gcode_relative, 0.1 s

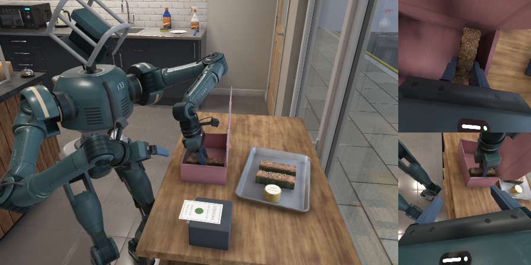R 442 -44 172, -23 78 -58, 72 54 43, 110. L 458 179 65, 26 23 -94, 63 -77 -1, 34. Base. Camera 1079 -431 662, -64 60 -48, 68 73 0

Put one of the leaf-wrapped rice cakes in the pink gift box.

T2 G91 G1 X-0.1 Y0.0 Z-9.2 A0.0 B0.0 C0.0 S32.1
